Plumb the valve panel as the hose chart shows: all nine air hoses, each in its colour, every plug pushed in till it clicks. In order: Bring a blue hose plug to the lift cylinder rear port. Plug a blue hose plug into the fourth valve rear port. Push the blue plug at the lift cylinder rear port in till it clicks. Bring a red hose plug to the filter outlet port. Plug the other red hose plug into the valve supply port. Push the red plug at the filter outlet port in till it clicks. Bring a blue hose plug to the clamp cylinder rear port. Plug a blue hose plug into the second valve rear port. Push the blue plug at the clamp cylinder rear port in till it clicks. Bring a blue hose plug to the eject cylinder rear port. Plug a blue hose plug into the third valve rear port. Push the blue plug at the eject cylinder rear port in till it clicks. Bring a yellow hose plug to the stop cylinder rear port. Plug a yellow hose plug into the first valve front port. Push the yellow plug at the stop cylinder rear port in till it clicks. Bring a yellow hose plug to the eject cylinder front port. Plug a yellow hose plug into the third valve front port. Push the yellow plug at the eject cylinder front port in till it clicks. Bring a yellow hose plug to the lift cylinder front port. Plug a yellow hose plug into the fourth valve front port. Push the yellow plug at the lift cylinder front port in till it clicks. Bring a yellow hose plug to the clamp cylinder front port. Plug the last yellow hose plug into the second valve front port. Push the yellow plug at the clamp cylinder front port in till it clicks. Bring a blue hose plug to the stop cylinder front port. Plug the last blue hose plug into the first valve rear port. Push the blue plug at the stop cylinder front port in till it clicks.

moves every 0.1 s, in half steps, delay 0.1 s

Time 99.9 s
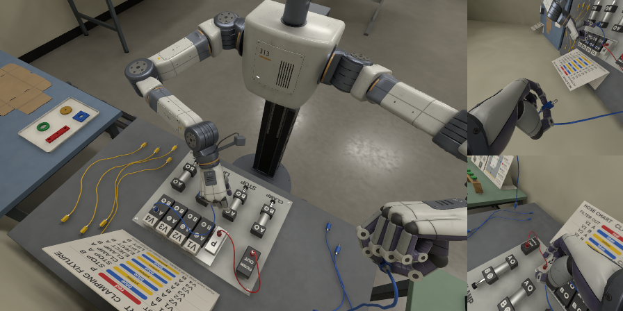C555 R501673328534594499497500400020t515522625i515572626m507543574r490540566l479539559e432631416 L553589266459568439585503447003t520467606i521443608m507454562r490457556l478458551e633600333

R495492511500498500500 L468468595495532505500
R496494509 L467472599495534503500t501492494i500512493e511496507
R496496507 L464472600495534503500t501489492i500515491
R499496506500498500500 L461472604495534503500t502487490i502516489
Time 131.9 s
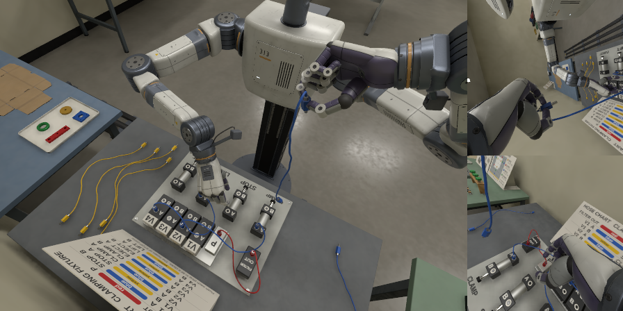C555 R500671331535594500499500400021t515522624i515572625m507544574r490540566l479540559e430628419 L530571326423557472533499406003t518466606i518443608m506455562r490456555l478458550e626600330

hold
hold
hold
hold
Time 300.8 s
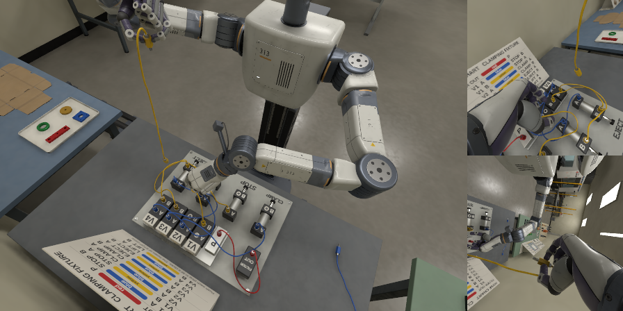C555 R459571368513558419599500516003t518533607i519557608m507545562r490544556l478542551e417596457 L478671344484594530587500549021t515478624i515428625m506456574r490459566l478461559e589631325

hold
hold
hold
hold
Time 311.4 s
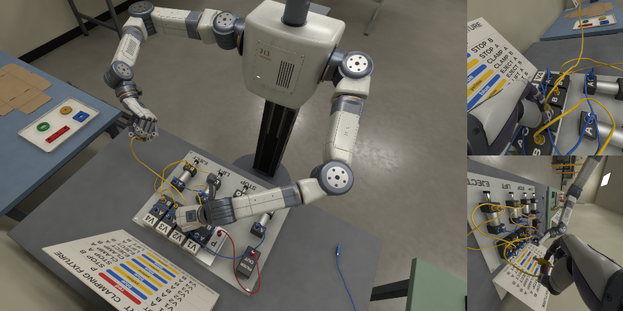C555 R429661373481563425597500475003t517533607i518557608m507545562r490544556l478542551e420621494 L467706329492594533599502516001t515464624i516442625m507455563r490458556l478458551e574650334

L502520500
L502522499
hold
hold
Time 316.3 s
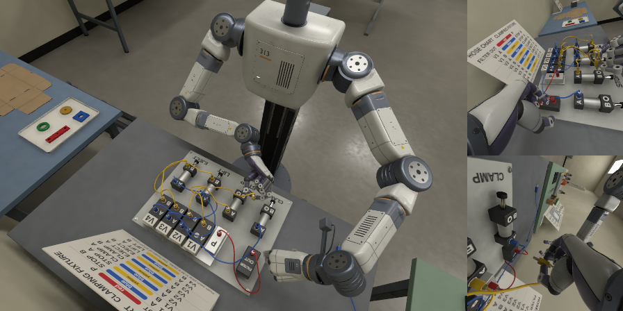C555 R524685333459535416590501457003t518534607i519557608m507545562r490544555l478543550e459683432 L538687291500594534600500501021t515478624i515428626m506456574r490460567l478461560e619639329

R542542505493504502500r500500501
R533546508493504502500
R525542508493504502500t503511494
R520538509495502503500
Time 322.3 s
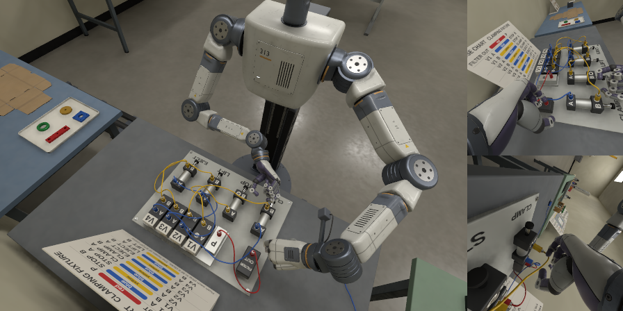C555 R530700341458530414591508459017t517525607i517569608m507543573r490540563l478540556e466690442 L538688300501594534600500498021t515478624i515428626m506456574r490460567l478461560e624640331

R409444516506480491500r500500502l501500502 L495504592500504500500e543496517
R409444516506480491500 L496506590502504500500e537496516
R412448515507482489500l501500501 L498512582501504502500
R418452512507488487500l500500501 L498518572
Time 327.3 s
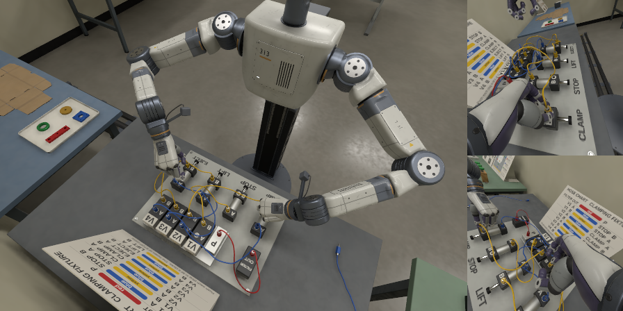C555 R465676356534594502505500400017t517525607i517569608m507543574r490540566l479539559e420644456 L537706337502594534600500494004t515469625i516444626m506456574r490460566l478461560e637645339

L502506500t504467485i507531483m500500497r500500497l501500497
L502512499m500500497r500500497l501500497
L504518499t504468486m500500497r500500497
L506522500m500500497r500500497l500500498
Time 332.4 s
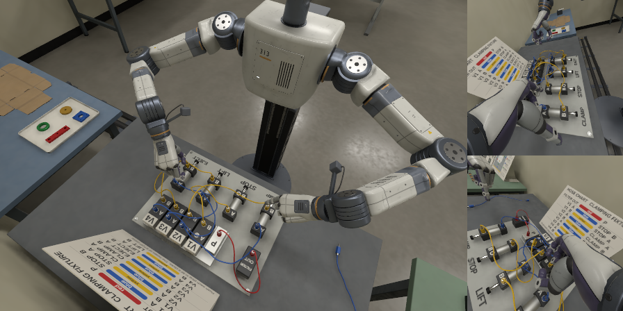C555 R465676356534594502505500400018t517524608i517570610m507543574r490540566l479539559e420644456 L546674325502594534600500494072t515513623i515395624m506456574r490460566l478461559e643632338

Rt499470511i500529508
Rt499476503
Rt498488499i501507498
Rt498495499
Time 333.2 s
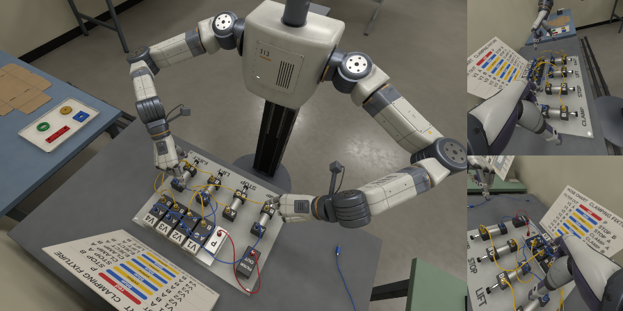C555 R465676356534594502505500400072t515488623i515606624m507543574r490540566l479539559e420644456 L546674325502594534600500494072t515512623i515395624m506456574r490460566l478461559e643632338

R513496489499492496500t500512502i500489502 L522504487504504501500t500486501i500511501
R526494480498490493500t500515501i500486501 L541508475506508501500t500486501i500511501
R537490470497492495500t500512500i500489500 L558510467506510501500i500512495
R547488462t500510500i500490500e510502451 L578512454508512500500i500512488
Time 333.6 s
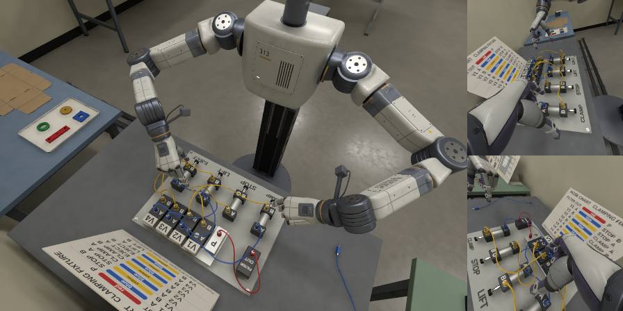C555 R467675354536593503510499400054t515499625i515593626m507543574r490540566l479539559e421645453 L550675322502593536600501491055t515500626i515406625m506456574r490460566l478461559e644632339

R552486458500504500500t500511500i500490500e512498443 L588514448510510501500t500499497i501513483
R550484459501514502500t500512500i500489500 L594514439508508502500t500494493i501510488
R544486464503518505500t500510500i500489500 L592516439508506502500t500489485i501510495
R533490475503516505500t500509500i500495500 L587522444506506501500t500490484i501508499
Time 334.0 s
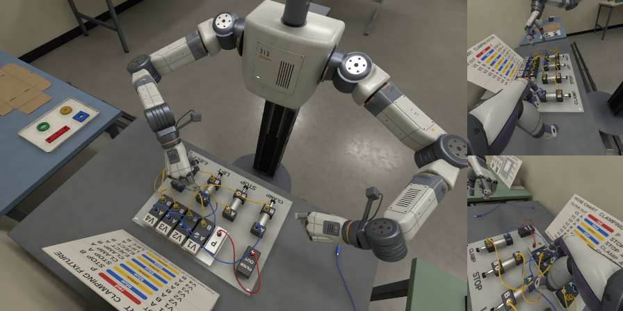C555 R477672345537593501508499400033t515513625i515579626m507543574r490540566l479539559e423645443 L567677312504591541599503484039t516494623i516423609m506456574r490460566l478461559e647632341

R521494483501512504500t500501499i500495499 L577534449506506500500t501491489
R508498492t501516496i502480495m500500498r500501498l500500498 L562548458506510500500t501491495
Rt500504499i500494499m499500500r500501500l501500500 L550560467504512499500t500498500i501503499
R500500500t501516497i501486497m500500498r500500498l500500499 L540572473504514499500t500496499i501507497m500500498r500500498l500499499e461522482
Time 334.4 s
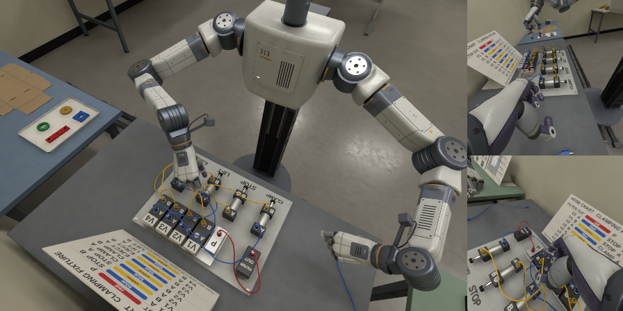C555 R482671342534594500499500400022t515520624i516571625m507543574r490540566l479539559e425645437 L582682303504589545598505481023t516482607i517431608m506456574r490460566l478461559e645634341

Rt499494502i498511502m500500501r500500501l500500501 L535578478504516499500t500498500i500499500m500500501r500500501l501500500
Ri499510502 L530580479504516501500t500498499i499498500m500500501r500500501
L530580481502516500500t500498500i499496501r500500501l500500501
L525572482502514499500
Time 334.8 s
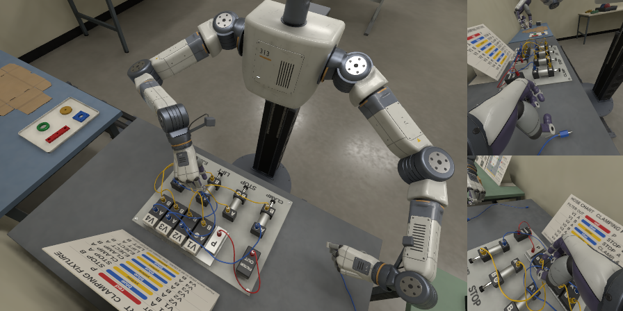C555 R482670341534594499499500400011t515528623i516565624m506543573r490540565l479539559e425645436 L590697298508588547595507471017t516477606i517433607m506456574r490460566l479461559e636640336

L522562485502512499500
L515544489500510500500
L510528492500506500500
hold
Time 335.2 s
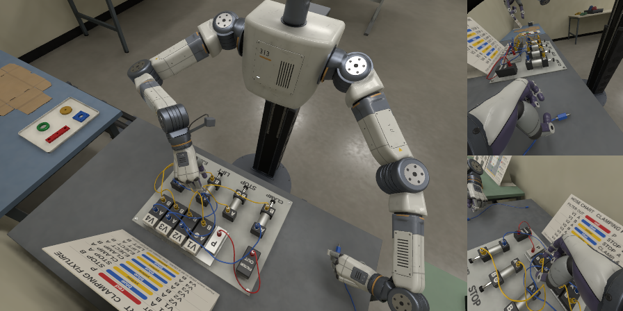C555 R482671341534594500499500400020t514522624i515571625m506543574r490541566l479539559e425645436 L596712294512587548592508462017t516475606i517431607m506456574r490460566l478461560e622646333

L502504499
hold
hold
hold
L501504504499502498500
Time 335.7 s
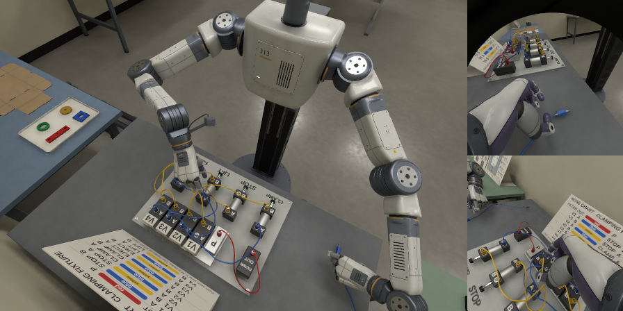C555 R482670341534594499499500400020t514522624i515571625m506543574r490541566l479539559e425645436 L597713294513587548592508461017t516475606i517431607m506456574r490460566l478461560e618647332

L503510511499506498500
L509520521499510498500
L510528525497512497500
L511532530497512495500
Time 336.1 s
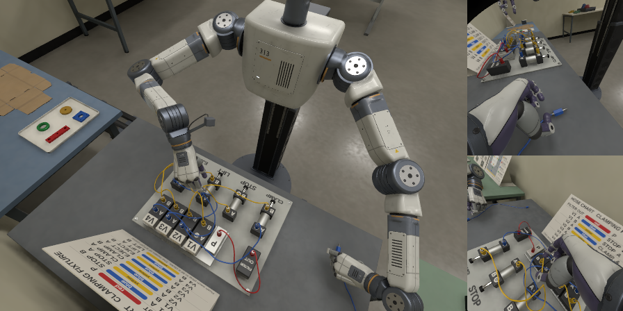C555 R482671341534594499499500400020t514522624i515571625m506543574r490541566l479539559e425645436 L598716296517587546590506457017t516475606i517431607m506456574r490460566l478461560e621647333

L513534530497512495500
L511534523499510498500
L507532514499508498500
L500530508
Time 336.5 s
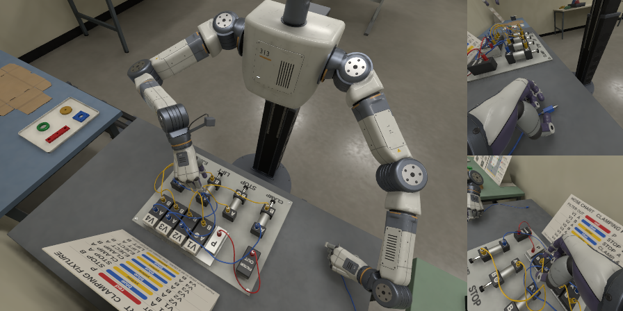C555 R482670342534594499499500400020t514522624i515571625m506543574r490541566l479539559e425645436 L600723301523587543586502450017t516475606i517431607m506456574r490460566l478461560e626650336

L500526502
L500518500
L500512500
hold
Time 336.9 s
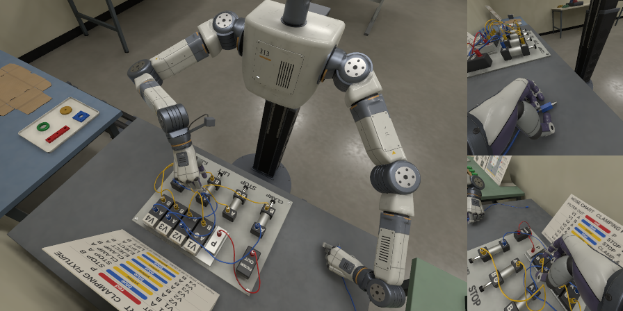C555 R482671341534594500499500400020t514522624i515571625m506543574r490541566l479539559e425645437 L600727302524587543586502449016t517475606i517431607m506456574r490460566l478461560e623652336

Lt500501501
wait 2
Lt500496501i500504501
R500500500
Li501505500
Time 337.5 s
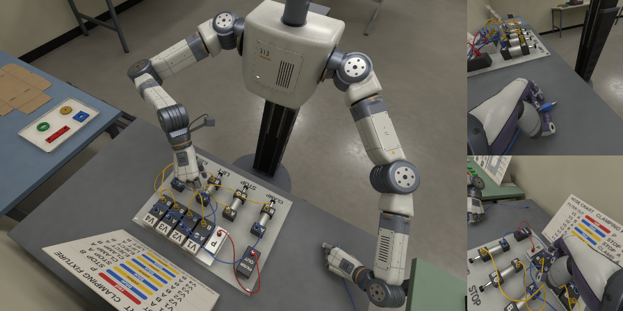C555 R482671342534594499499500400020t514522624i515571625m506543574r490541566l479539559e425645436 L600728302524587542586501448015t517474606i517432608m506456574r490460566l478461560e622652336

Lt500497500i501505500
L500506500i501505500
Lt499502500i500505500
Lt498504500i500505500
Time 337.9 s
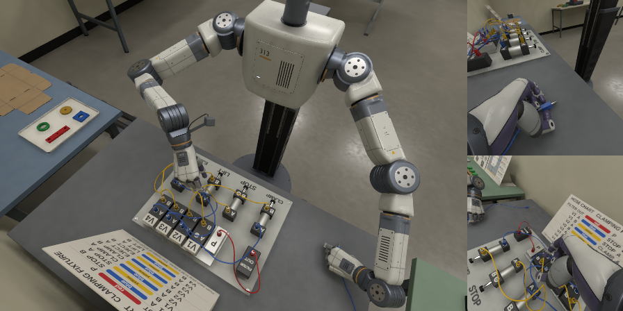C555 R482670342534594499499500400020t514522624i515571625m506543574r490541566l479539559e425645437 L601728302524587543586502448008t519470606i518438608m506456574r490460566l478461560e622652336

Li500505500
Li501505500
Li500505500
Lt499497500i500503498
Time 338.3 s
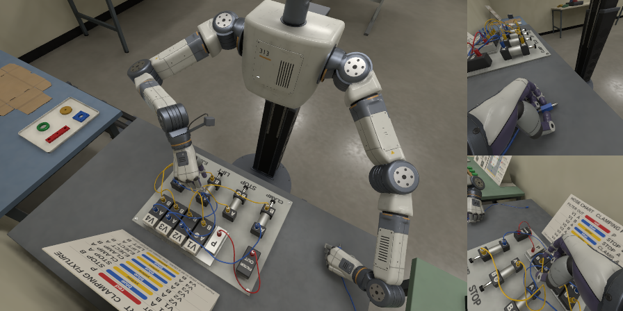C555 R482670342534594499499500400020t514522624i515571625m506543574r490541566l479539559e425645437 L600728302524587543586502448008t518473605i519444608m506456574r490460566l478461560e622652336

L502504500t500487496i502510493m500500497r500500497l501500498
Lt502478491i504517487
Lt502478489i504519485m500500497r500500497l501500497
Lt502478487i505523484m500500497r500500497
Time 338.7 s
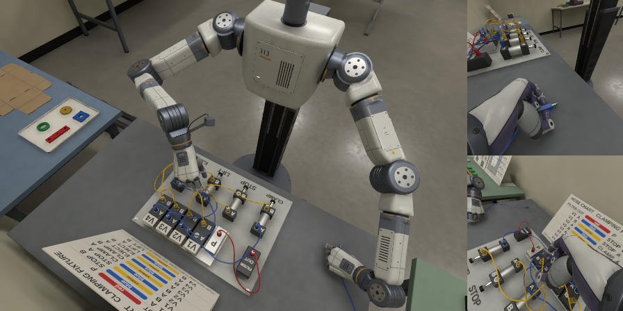C555 R482670342534594499499500400020t514522624i515571625m506543574r490541566l479539559e425645437 L601728302524587543586502449003t518469606i519445607m507456572r490460564l479461558e622652336

Lt502478487m500500497r500500497l501500497
Lm500500497r500500497
Lt502479486m500500497r500500497l500500498
Lm500500497r500499497l500500498
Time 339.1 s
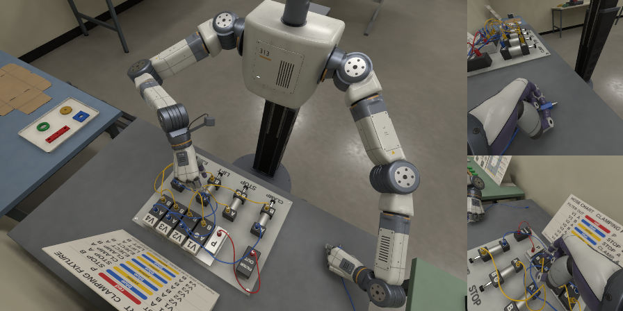C555 R482670342534594499499500400020t514522624i515571625m506543574r490541566l479539559e425645437 L601728302524587543586502449002t519467606i519444608m507456568r490460561l479461555e622652336

hold
Lm500500497r500499498l500499498
hold
L498502501
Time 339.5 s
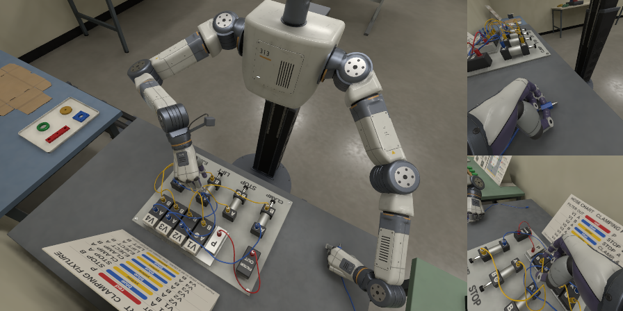C555 R482670342534594499499500400020t514522624i515571625m506543574r490541566l479539559e425645437 L601728302524587543586502449002t519467606i519444608m507456564r490459557l479460552e622652336

L498498501m500499499r499499499l500499499
L500488502500500502500
L500478500t501481486i505523484m500499499r500499499l500499499e523480500
L498462500497502503500t501485489i504519487m500499499r500499499l500499499
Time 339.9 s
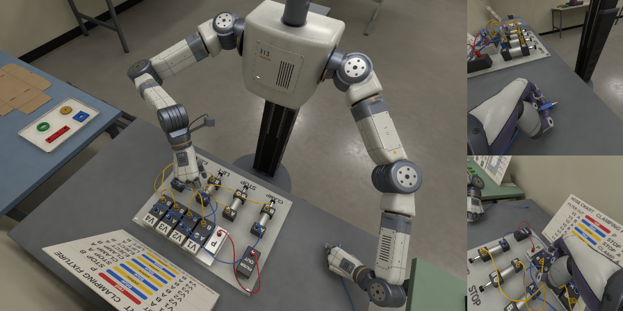C555 R482671341534594500499500400020t514522624i515571625m506543574r490541566l479539559e425645437 L600726302523588542586502448002t518467607i519444608m507455563r490458556l478459551e624652336

L492446500494504509500t500489492i503516491m500499498r500499498l500499499
R502500499 L487428501488506514500t500492494i502513493r500499499
R510500494500496498500 L484414500485508519500t500491493i502514492m500501500
R520500487499490498500 L482404499481510524500t501488491i502517490m500501501
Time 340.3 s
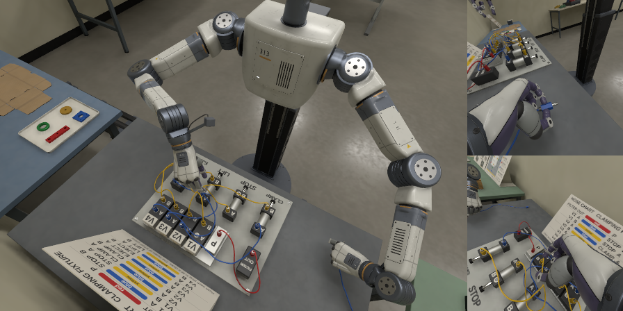C555 R482671341534594500499500400020t514522624i515571625m506543574r490541566l479539559e425645436 L598714302519591536584504445003t518467607i520444608m507454561r490457555l478458550e633645337

R532500479499488498500 L478398498479512528500t502485489i502518488
R544502474 L478396498478514529500t503483488i503520486l500500501
R553500468500496500500 L478396498478514529500t503481486i504522484r499500501e543458519
R554500466500502500500 L478396498478512529500t503479484i505524482e539454518
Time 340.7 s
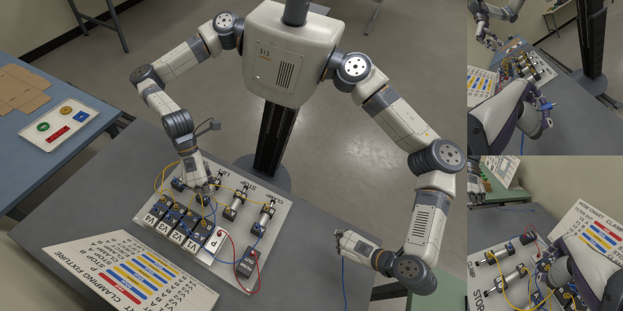C555 R489671337535594502505500400020t514522624i515571625m506543574r490541566l479539559e428646431 L593694301503598520577510437002t518467607i519444608m507455562r490457555l478458551e645637341

R551498470500508502500 L478396498478512529500e531464516
R540502479501512502500 L478396498479514528500e525468515
R528500487501510502500 L477400500479514528500
R515500491 L476398498476514529500
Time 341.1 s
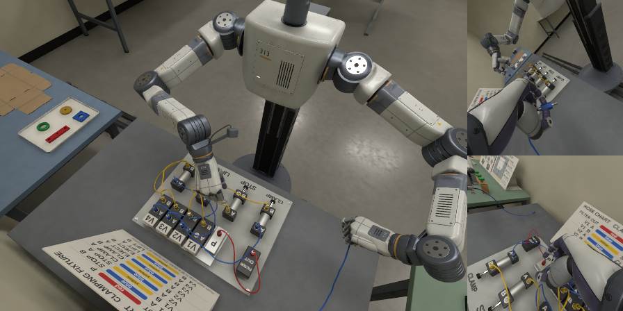C555 R499671332534594500500500400020t514522624i515571625m506543574r490541566l479539559e433646422 L588673300485599505568514428002t518466607i519444608m507455562r489457556l478458551e652629344

L476398498476512529500
L478400498479512528500i505524483
R500500500 L477408500479512526500
L479420501481512524500
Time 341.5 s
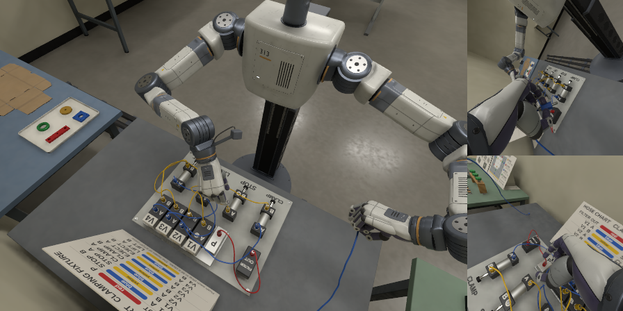C555 R500671331534594500499500400020t514522624i515571625m506543574r490541566l479539559e435646420 L583652299466593491558514420002t518466607i519444608m507455562r489457556l478458551e655624346

L479432503482512522500t503481486i505523484
L480444505484510521500t502485489i504519488r500499499l501500499
L480454507485508519500t501489491i503516491m500499499r500499498
L481460510487508517500t501492493i503513493r500499499
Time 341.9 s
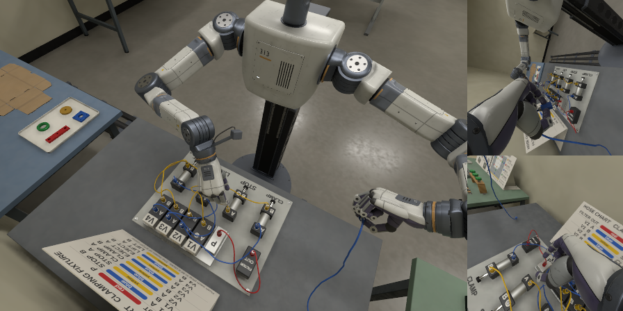C555 R500671331534594500499500400020t514522624i515571625m506543574r490541566l479539559e435646420 L578638300451585483550511414002t518466607i519444608m507455562r489457555l478458551e655623347

L481464510488508515500
L482464508488508515500m500500501
L482464508488506515500
L481464510487506517500
